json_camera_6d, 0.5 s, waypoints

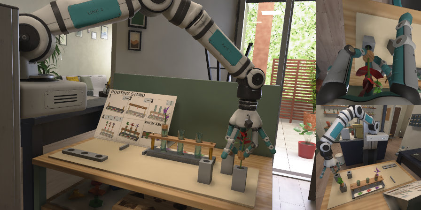R 290 160 913, -6 99 15, -37 -16 92, 25, tips 0 -20 146, 99 -32 140, 12 17 146, -13 17 146, -103 -34 137. Base. Camera 1282, 6 -99 -15
{"arm": {"position": [0.290, 0.160, 0.913], "rotation": [-0.927, -0.001, -0.374, -0.369, -0.163, 0.915], "gripper": 0.025, "thumb": [0.000, -0.020, 0.146], "index": [0.099, -0.032, 0.140], "middle": [0.012, 0.017, 0.146], "ring": [-0.013, 0.017, 0.146], "little": [-0.103, -0.034, 0.137]}, "base": [0.000, 0.000, 0.000]}

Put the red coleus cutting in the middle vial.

{"arm": {"position": [0.263, 0.085, 0.949], "rotation": [-0.928, -0.004, -0.373, -0.368, -0.160, 0.916], "gripper": 0.012, "thumb": [0.000, -0.008, 0.140], "index": [0.100, -0.033, 0.139], "middle": [0.007, 0.009, 0.141], "ring": [-0.006, 0.008, 0.141], "little": [-0.101, -0.033, 0.140]}, "base": [0.000, 0.000, 0.000]}
